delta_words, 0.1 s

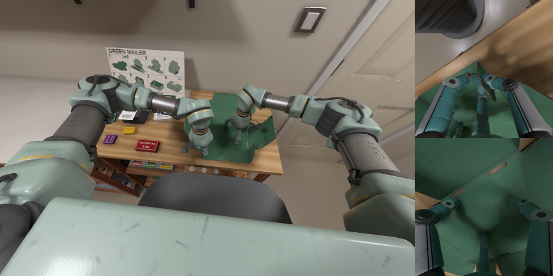R 153 591 423, -1 100 0, -92 -1 -40, 100, tips 0 -58 147, 50 29 146, -50 29 147. L -26 553 304, 0 100 0, -99 0 15, 3, tips 0 4 146, 8 -9 144, -8 -9 144. Base. Head 6 56. Camera 1458, 0 83 55, 100 0 0

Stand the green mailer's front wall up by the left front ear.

R right 1 down 14 near 2 tipright 1 close 3t500500500i493500501m500501501 L right 4 up 13 away 24 tipaway 0 close 3t500480487i494509496m509512493 B500500500
